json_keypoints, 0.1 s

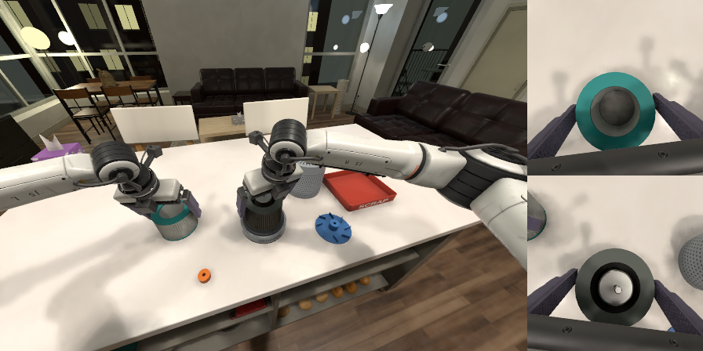R 512 -37 91, 33 14 -93, 40 -91 0, 128. L 527 230 53, 33 -1 -94, -2 -100 0, 128. Base. Head -5 38. Camera 156 -8 474, 78 -7 -62, -9 -100 0
{"right": {"points": [472.3, -54.0, 202.7, 481.8, 30.9, 90.5, 541.6, -104.4, 90.8]}, "left": {"points": [487.8, 231.0, 166.4, 525.4, 156.2, 52.9, 529.0, 304.1, 53.1]}, "base": [0.0, 0.0, 0.000], "head": [-0.089, 0.664]}

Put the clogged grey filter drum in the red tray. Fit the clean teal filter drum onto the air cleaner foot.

{"right": {"points": [472.3, -54.1, 202.9, 482.4, 29.4, 90.8, 540.9, -103.1, 91.0]}, "left": {"points": [487.7, 231.3, 166.3, 524.7, 157.7, 52.9, 529.6, 302.6, 53.1]}}
